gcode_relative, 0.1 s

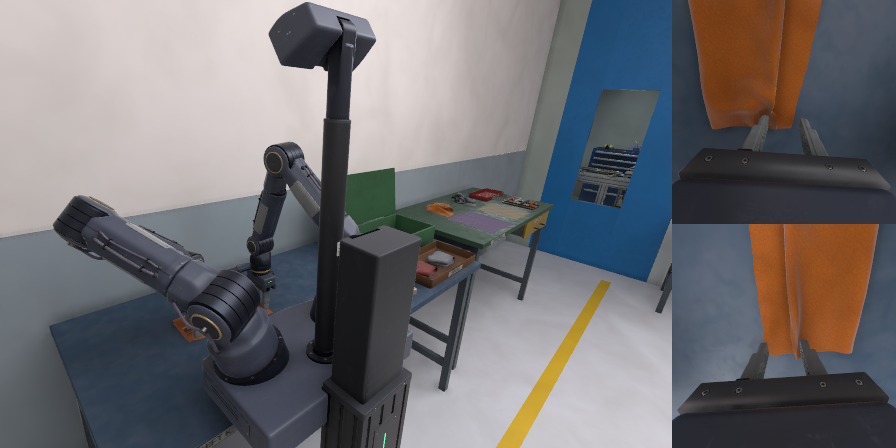R 405 -111 834, 0 0 -100, 100 -4 0, 45. L 414 128 834, 0 0 -100, -100 3 0, 44. Base. Camera -515 498 1523, 65 -68 -33, -71 -70 6

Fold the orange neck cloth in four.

T1 G91 G1 X-0.9 Y0.1 Z7.7
T2 G91 G1 X-0.2 Y0.6 Z9.0
